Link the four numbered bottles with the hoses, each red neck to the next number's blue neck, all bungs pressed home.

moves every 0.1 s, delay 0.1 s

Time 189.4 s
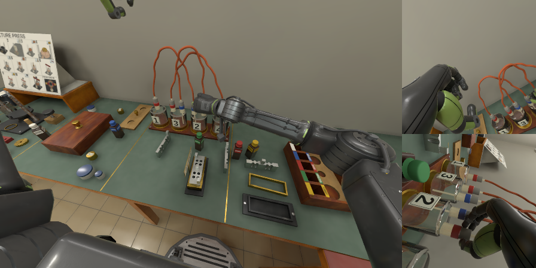C545 R502589380507548588401492512021t515528624i524563625m506565625r490543556l478542551e586562293 L458507354508594534479534409017t517475607i517430608m507457574r490460566l479461559e398525300 E513545

R501495483t500482500i500517500m500515500r500497504l500499503
R504492474501500499500t500488500r500498506l501498506
R509489468l500499503
R522485465501499498500r500500503l501498503
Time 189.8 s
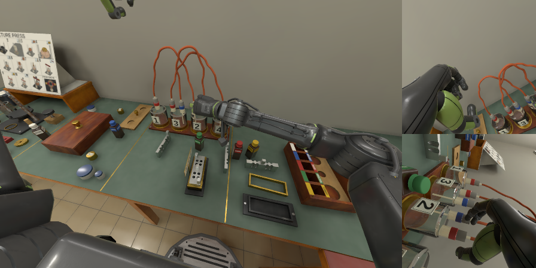C545 R503586371507547588401493512054t515512624i524581625m506581625r490540561l479540555e589563292 L458507354508594533479534408017t517475607i517430608m507457574r490460566l479461559e399525299 E513545

R535483466501499498500r500500502l501499503
R544482471501499498500t500501500r500500502
R547483476r500500502e541479468
R549483479500499499500r500500502l500500501
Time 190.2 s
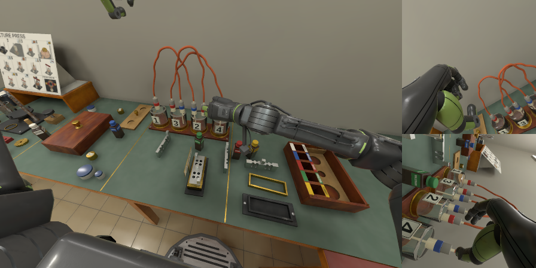C545 R518579358507545589401495510054t515512624i524581625m506581625r490540564l479539559e605559282 L458507354508594533479534409017t517475607i517430608m507457574r490460566l479461559e398525300 E513545

R551484481500500499500
R552483483501500499500
R552484484
R552484485500499499500
